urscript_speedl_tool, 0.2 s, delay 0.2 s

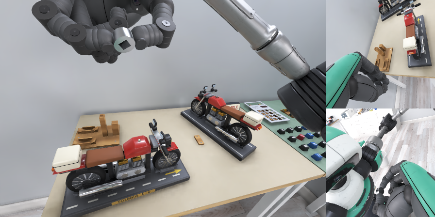R -26 24 109, 33 57 -76, -94 9 -34, 3, tips 17 33 106, 18 59 108, 6 44 66, -10 42 59, -21 41 54. L -375 142 167, 1 100 0, -65 0 -76, 0, tips 15 -42 124, 24 -50 126, 6 -49 124, -10 -42 60, -21 -40 54. Base. Camera 431, 4 53 84, 100 -7 0

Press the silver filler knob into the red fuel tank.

speedl(in_tool([-0.120, 0.055, 0.046, 0.43, -0.71, -0.74]), a=5) # right
rq_move(252) # right
set_thumb([0.000, 0.000, 0.000]) # right
set_index([0.000, 0.000, 0.000]) # right
set_middle([0.000, 0.000, 0.000]) # right
set_ring([0.000, 0.000, 0.000]) # right
set_little([0.000, 0.000, 0.000]) # right
speedl(in_tool([0.000, 0.000, 0.000, 0.00, 0.00, 0.00]), a=5) # left
rq_move(255) # left
set_thumb([0.000, 0.000, 0.000]) # left
set_index([0.000, 0.000, 0.000]) # left
set_middle([0.000, 0.000, 0.000]) # left
set_ring([0.000, 0.000, 0.000]) # left
set_little([0.000, 0.000, 0.000]) # left
set_base([0.000, 0.000, 0.00])
